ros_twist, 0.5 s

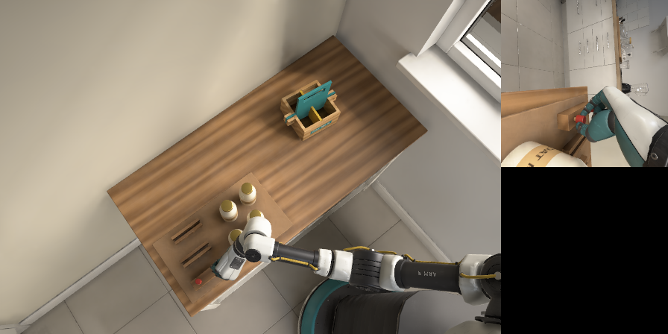R 636 -113 860, 57 -1 -82, 0 100 0, 4, tips 15 33 124, 16 60 125, 6 44 68, -10 40 61, -20 38 57. Base. Camera 496 -39 2170, 9 -30 -95, -97 -22 -2

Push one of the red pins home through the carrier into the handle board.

twist: {linear: {x: -0.013, y: -0.006, z: 0.114}, angular: {x: 0.07, y: 0.04, z: -0.10}}
gripper: {position: 0.000}
thumb: {thumb_x: 0.000, thumb_y: 0.000, thumb_z: 0.000}
index: {index_x: 0.000, index_y: 0.000, index_z: 0.000}
middle: {middle_x: 0.000, middle_y: 0.000, middle_z: 0.000}
ring: {ring_x: 0.000, ring_y: 0.000, ring_z: 0.000}
little: {little_x: 0.000, little_y: 0.000, little_z: 0.000}
cmd_vel: {linear: {x: 0.000, y: 0.000}, angular: {z: 0.000}}
